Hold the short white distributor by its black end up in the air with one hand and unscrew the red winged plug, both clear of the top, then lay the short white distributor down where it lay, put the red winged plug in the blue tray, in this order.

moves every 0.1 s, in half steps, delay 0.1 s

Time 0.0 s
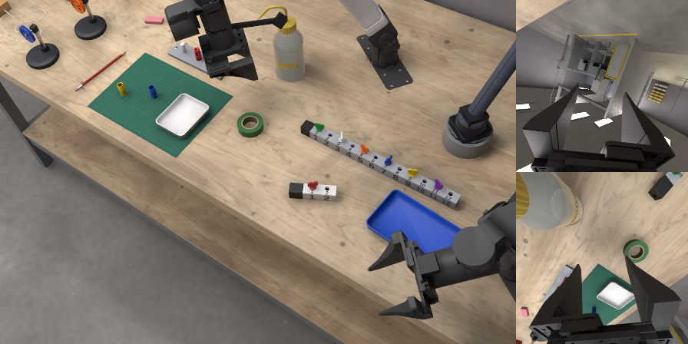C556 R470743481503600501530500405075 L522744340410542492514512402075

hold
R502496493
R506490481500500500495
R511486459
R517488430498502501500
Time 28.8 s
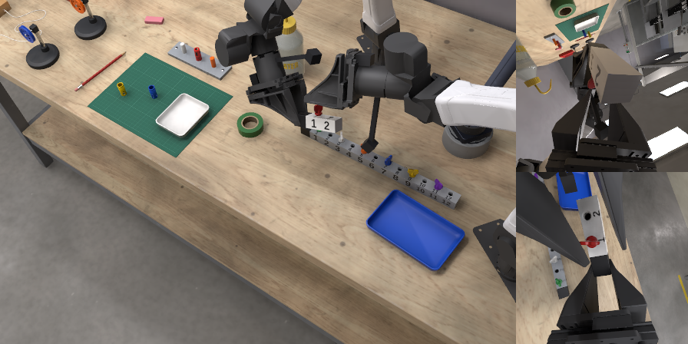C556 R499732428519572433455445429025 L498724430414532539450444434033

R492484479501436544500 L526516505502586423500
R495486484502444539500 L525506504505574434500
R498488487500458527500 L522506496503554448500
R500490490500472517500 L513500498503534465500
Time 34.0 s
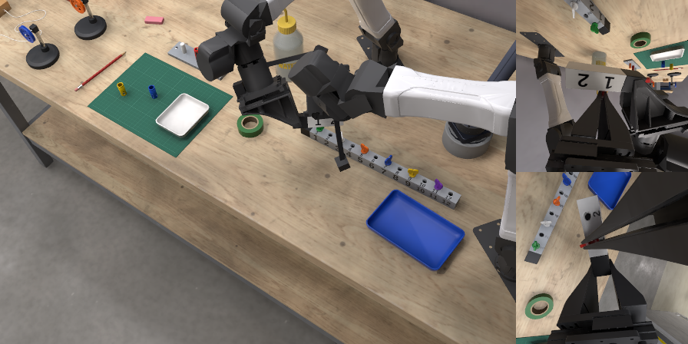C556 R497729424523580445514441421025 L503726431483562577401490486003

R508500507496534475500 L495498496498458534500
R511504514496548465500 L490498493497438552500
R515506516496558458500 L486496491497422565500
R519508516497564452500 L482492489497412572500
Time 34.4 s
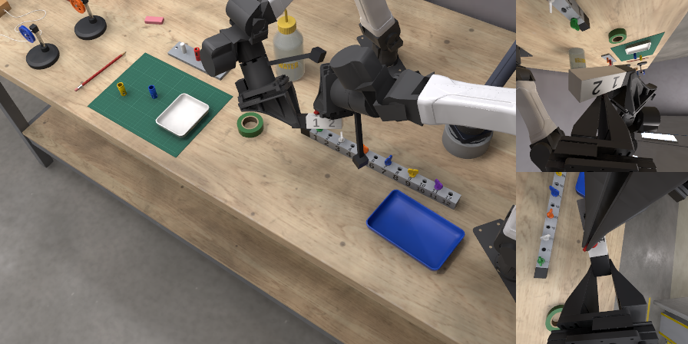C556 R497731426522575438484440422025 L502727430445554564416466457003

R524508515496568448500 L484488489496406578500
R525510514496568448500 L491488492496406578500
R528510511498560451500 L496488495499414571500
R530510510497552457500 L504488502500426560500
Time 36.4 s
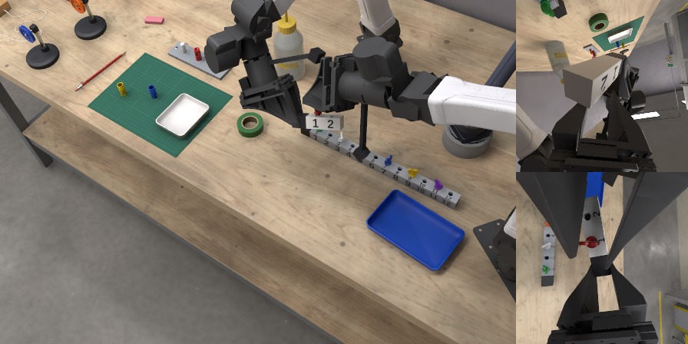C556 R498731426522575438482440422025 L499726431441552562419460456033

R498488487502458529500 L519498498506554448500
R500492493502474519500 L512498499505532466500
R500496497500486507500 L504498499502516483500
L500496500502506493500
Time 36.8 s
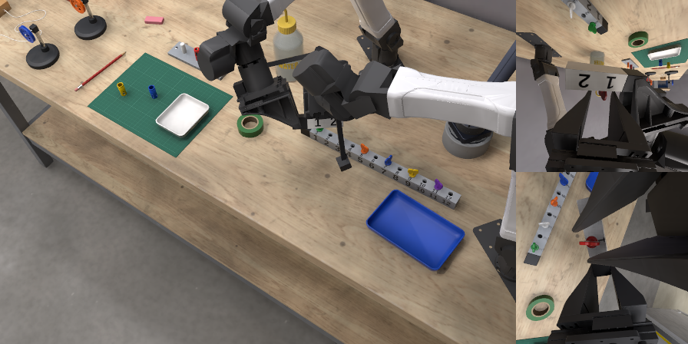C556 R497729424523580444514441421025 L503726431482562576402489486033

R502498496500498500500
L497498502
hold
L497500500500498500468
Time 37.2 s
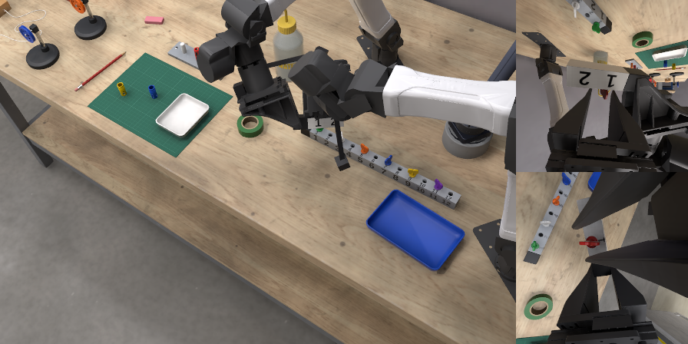C556 R497729423524580445515441421025 L503726432485562577401490488033

L497500500
hold
hold
R502496499499502498500 L500500500501500502500
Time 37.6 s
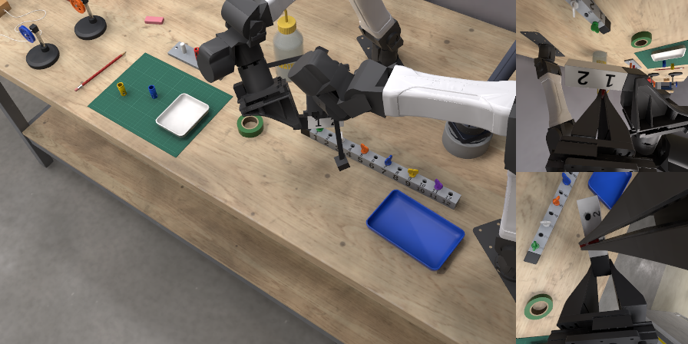C556 R497729424524580445515441421025 L502726432484562577401490487003

R502494499498508494500 L500500500500490507500
R504494502495518486500 L500502500499478518500
R506496508495534476500 L494502495497456535500
R508500514495548466500 L488502494496438551500
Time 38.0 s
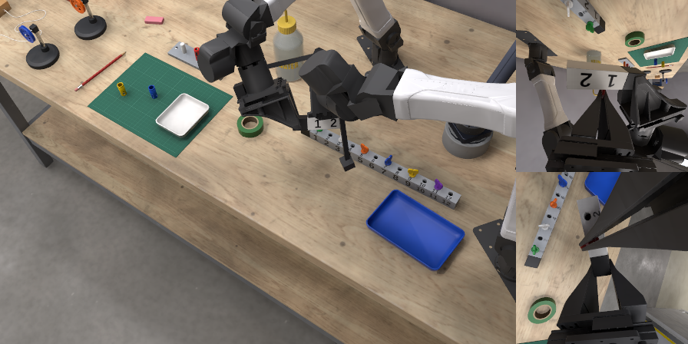C556 R497730424523579443505440420025 L502726431471560574404482477002

R512504516495558456500 L486498491495422564500
R516508518495564451500 L486496488497412572500
R522508516496566448500 L488494487497408575500
R524506515496568448500 L494492489495408576500
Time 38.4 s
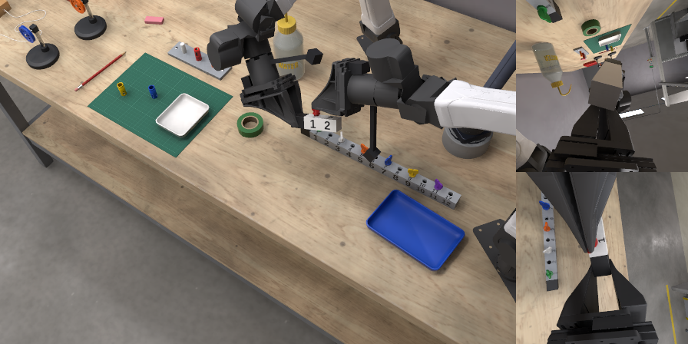C556 R498732428519572433458444429025 L500726430417536542445447436002

R525506514495562451500 L499490496496414568500
R528508511496554455500 L507490500499424558500
R523508508498540467500 L511498502499446538500
R516506505499526478500 L508506501498464524530
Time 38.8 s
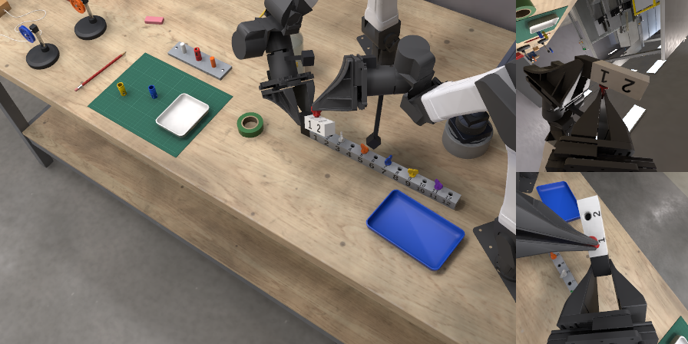C556 R502734430510566426419462455025 L499723429401494487513437423002

R508500501499512488500 L506508501496482511500
hold
hold
R502494499498500501500 L500496500500502500500
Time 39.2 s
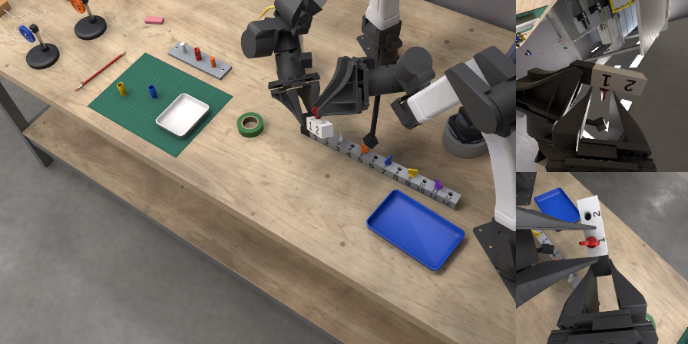C556 R503735431509566425413468462025 L500725429404488476526438426032

R499494498499492506500 L499496498499510496500
R496492498498482511500 L499494498499524486500
R491490492498466521500 L496492495501542472500
R484488489497454532500 L496496495503560455500
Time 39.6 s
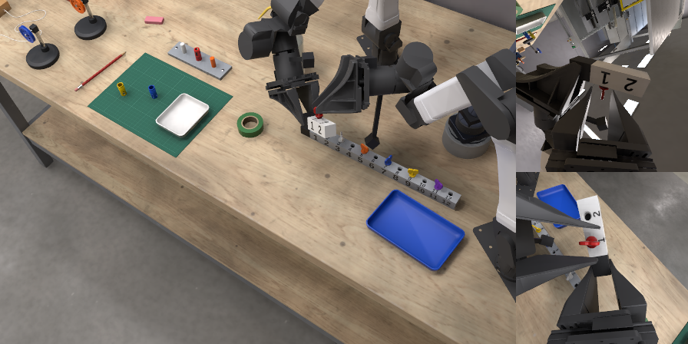C556 R503735431511567426418464455025 L499725429401494488513435425032

R479486486499444541500 L499502498504576439500
R481484482501436547500 L505512504503586428500
R480482480502432549500 L514520505500592420500
R487482480502430549500 L521524504499594418500
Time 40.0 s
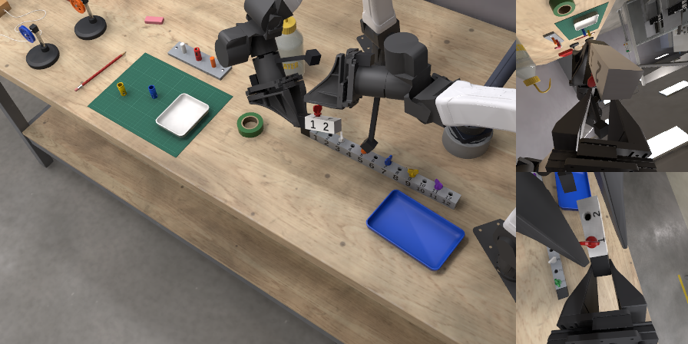C556 R499732428519571432455445430025 L498724430414531539450444434032

R494484479501436544500 L525514504501586424500
R498484481501444537500 L525504504503572435500
R500486487500458527500 L519502498504552449500
R500490493500472517500 L512498499503534465468
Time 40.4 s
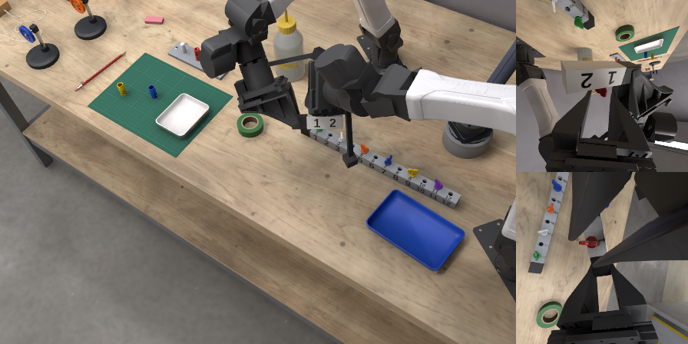C556 R497730424523578442504439421025 L502726432469560574405479478032

R502494496502486509500 L506498501504516482500
L500496503
hold
R500498497499502498500
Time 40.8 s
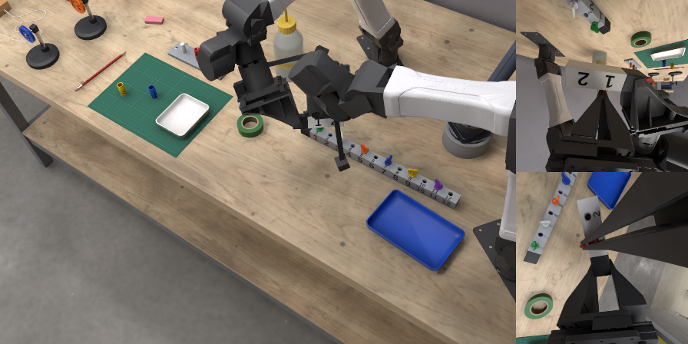C556 R497729424523580445515441421025 L503726431484562577401490488003

R500498500498506494500 L497500502499492506500
R503498500496514488500 L496500501500482513500
R506500505496526478500 L492500496499464528500
R508500511497538472500 L491498494497450542500
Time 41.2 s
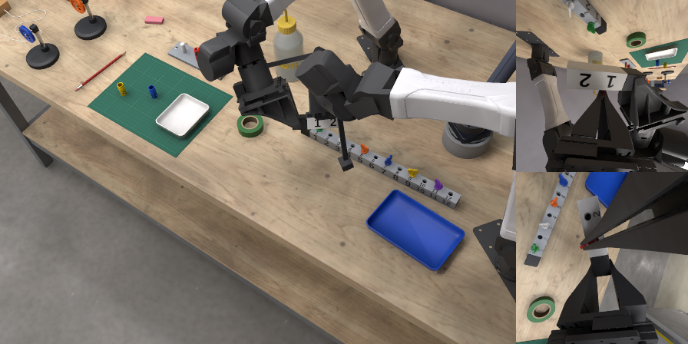C556 R497730424523579443507440421025 L502726431475561575403485480003

R511502514496548465500 L488496491497436552500
R511504514495552461500 L487494490497428560500
R515506514497554457500 L486496488497424562500
R518508514497554457500 L487496490496424561500
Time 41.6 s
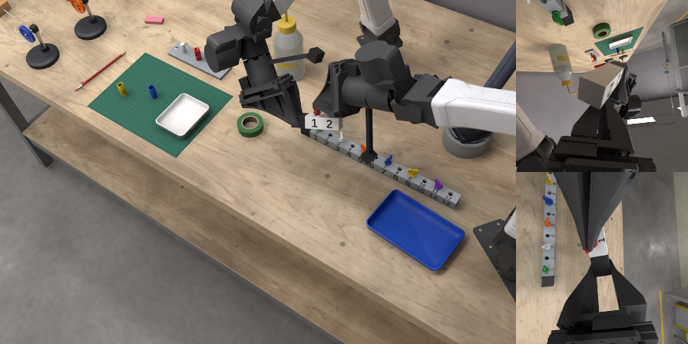C556 R498731427521573435468442425025 L500726430427545552432454444003

R522506513497556457500 L492490493496424561500
R526506511496554458500 L498484497496424561500
R526506511498550461500 L504482502498430557500
R524506509498542467500 L508486507501440547500
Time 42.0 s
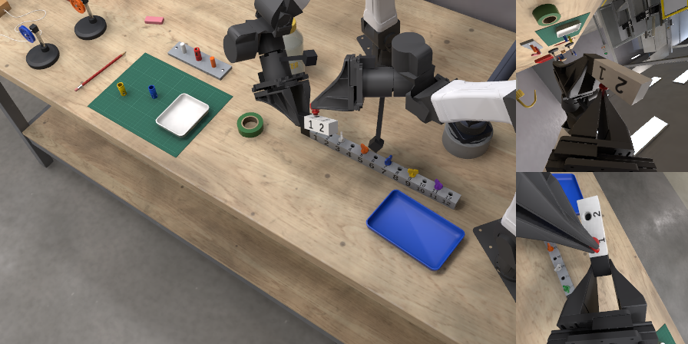C556 R501733430513568427429455446025 L499724429400508505491436424003

R516502505498532477500 L508494507500454533500
R511500502496520485500 L504500505499470518500
R506496501497510492500 L502504503499486508500
L501502502498494504500
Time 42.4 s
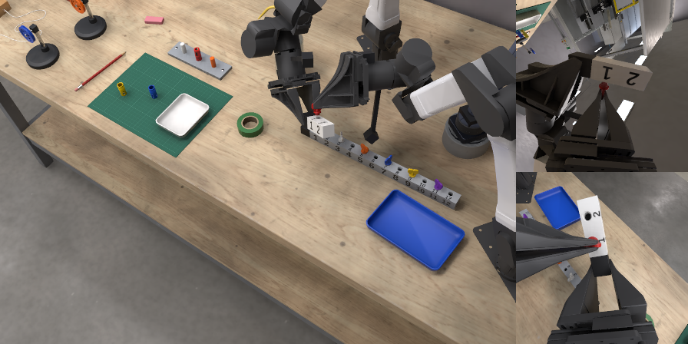C556 R504735431509566425413468462025 L500722430403488477525438426003

R503494498
hold
L502496503
L515496504501504502500
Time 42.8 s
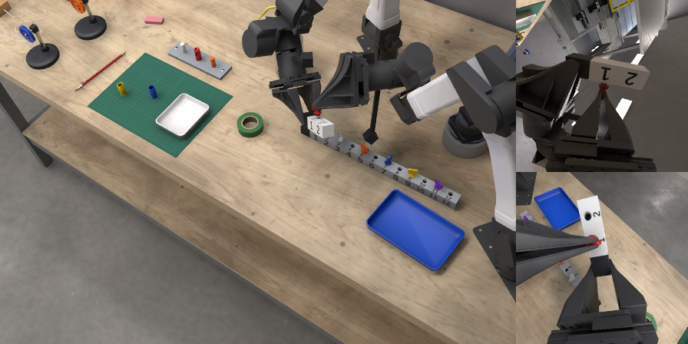C556 R504735431509566425413468462025 L500723430404488476526437427003

L532496499500510500500
L555502483496520498500
R502494496498498501500 L568506464495528496500
R500498487502494503500 L559514428488536487500
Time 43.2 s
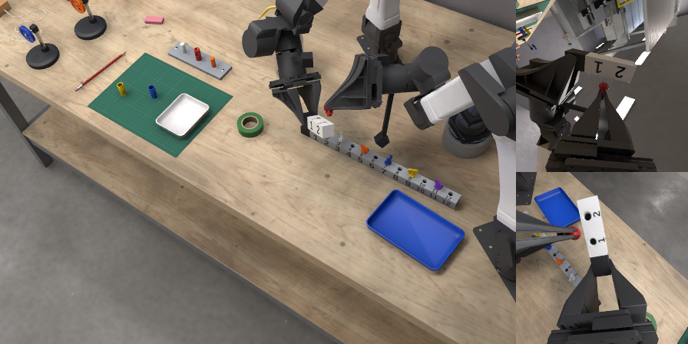C556 R504735431509566425413468462025 L507724428402488486518435426003

R494504475506488505500 L542524396481538472500
R483510455514476512500 L536530378483534450500
R477518440522466519500 L538538378488526431500
R476526435528456524500 L544550386496510418500
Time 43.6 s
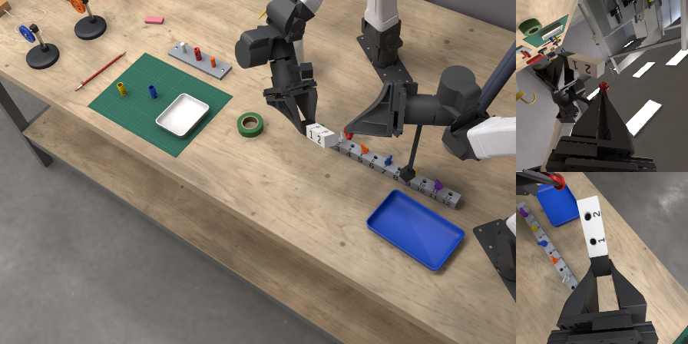C556 R502737425513572432420467450025 L515726409401510511486428432003

R480534437534448525500 L556558392501494409500
R482540443537444522500 L566558408509482408500
R485546446536442521500 L575552421517472410500
R486554455536442518500 L587548442522466416500
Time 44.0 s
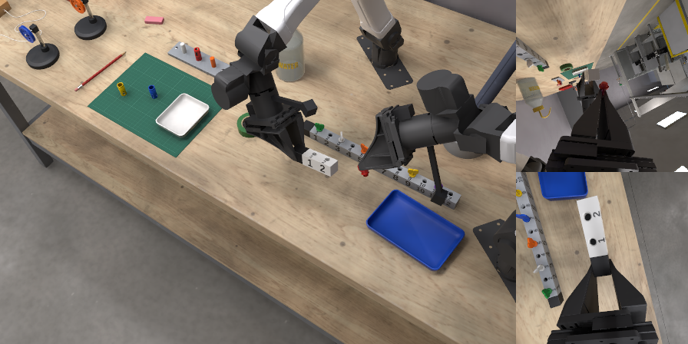C556 R497744413519587455448470420025 L525736390422562509451449429003

R488564461535442516500 L594546462524464419500
R491578472531442514500 L600550483523464425500
R498588484528448511500 L597552499521468432500
R504578495522464503500 L573548507515476451500
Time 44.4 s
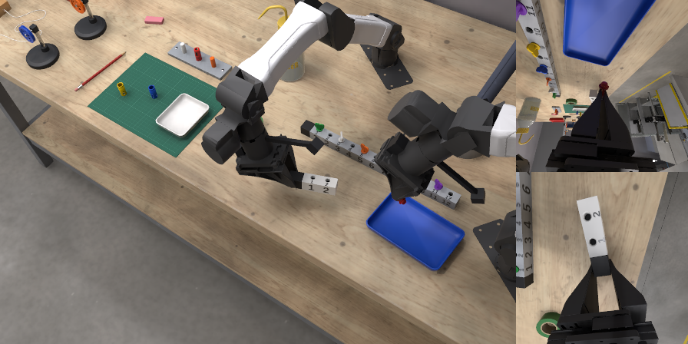C556 R494756405518596481487483402025 L542745384461592507452486413003

R506560501515484496500 L543538507510484470500
R508540504 L521524504506490485500
R511528512508498494500
R504524509
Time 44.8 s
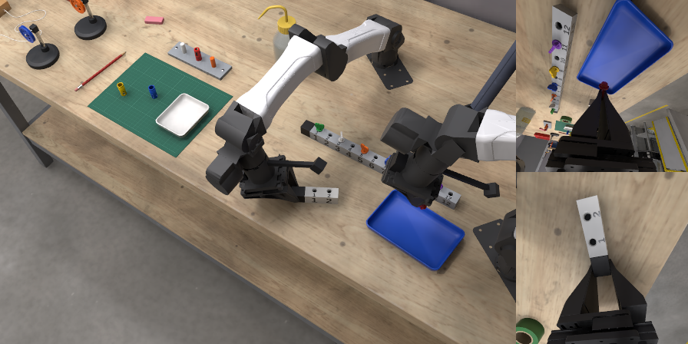C556 R494766404520597490498490401025 L549751385478597510459500409003

R499520506
hold
hold
R494508495500500503528
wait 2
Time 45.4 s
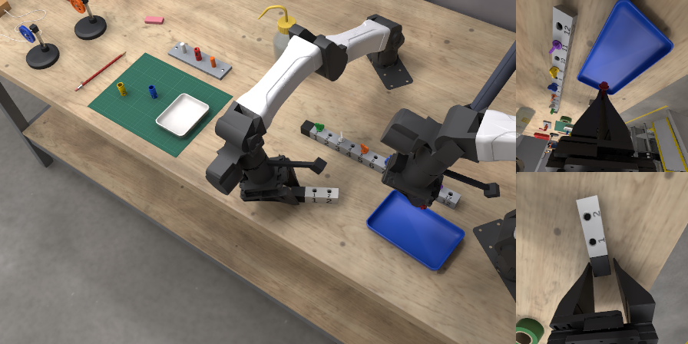C556 R495768406522597492497492400048 L549751385478597510459500409003

R495508496500498503500
R493498498
R492482499498500504500
R500458503492500506500
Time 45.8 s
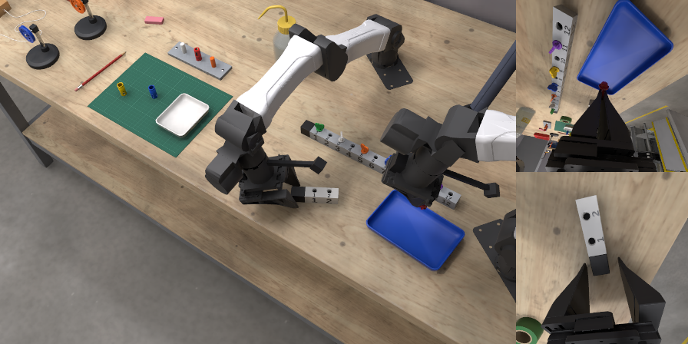C556 R494767405520597490498490400053 L549751385478597510459500409003

R510434517484500509500
R518410531472500516523
R524400542460500523500
R527420550461500522500
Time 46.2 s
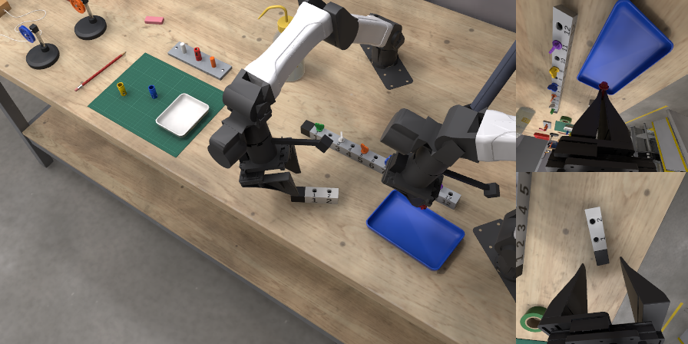C556 R496755409514597479498479402070 L549751385478597510459500409003

R527454545474500515500
R518486531
hold
hold
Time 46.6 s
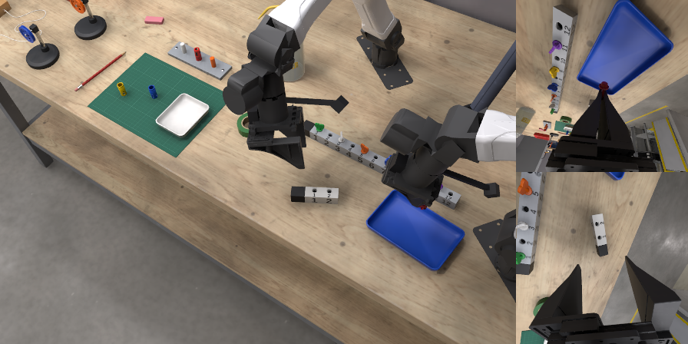C556 R500746416505593464501463407075 L549751385478597510459500409003

hold
hold
L499510498
L496518495499500498500
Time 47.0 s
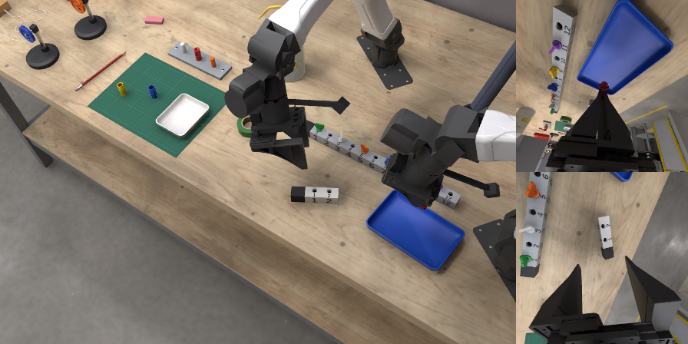C556 R500745416504593463501463407075 L549751385478597510459500409003

L495532494
L495542494
L496550495
L498552497
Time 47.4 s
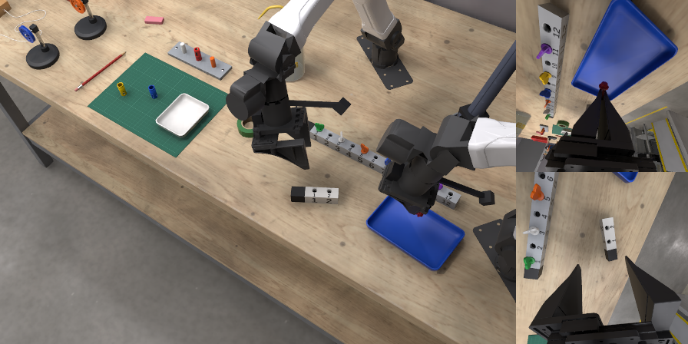C556 R500746416505593464501464407075 L548758384478597509459500409003

L499546498
L502538499
L503526500
L503518500502502499524
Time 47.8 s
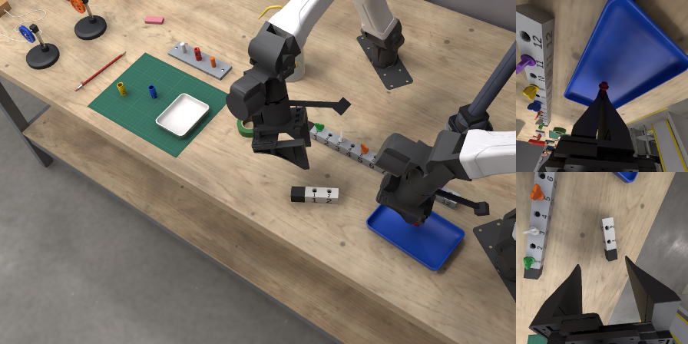C556 R500746416505593464501464407075 L548766384478597509459500409003

L502510499
hold
hold
hold
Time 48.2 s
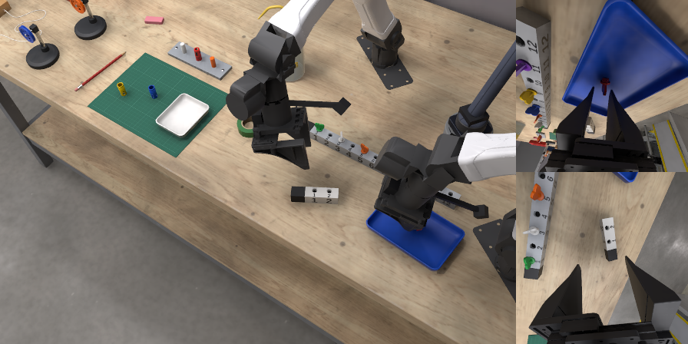C556 R500746416505593464501464407075 L548767383478597510459500409027

hold
L500488500501500502500
L499472498
L506450498
